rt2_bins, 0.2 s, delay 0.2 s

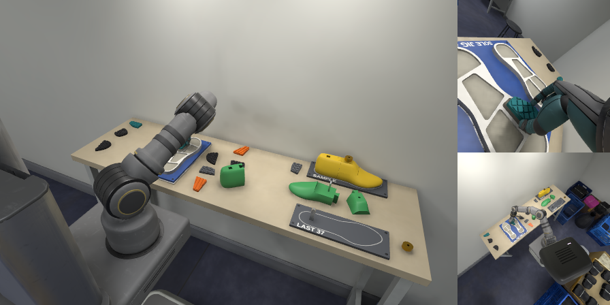R 533 163 53, 0 -1 -100, -6 100 0, 21, tips 13 16 104, 13 60 105, 5 38 53. Base. Camera -259 -422 662, 75 35 -57, 43 -90 1

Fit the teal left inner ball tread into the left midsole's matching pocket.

0 128 128 128 128 128 128 239 128 128 128 128 128 128 128 128 128 128 128 128
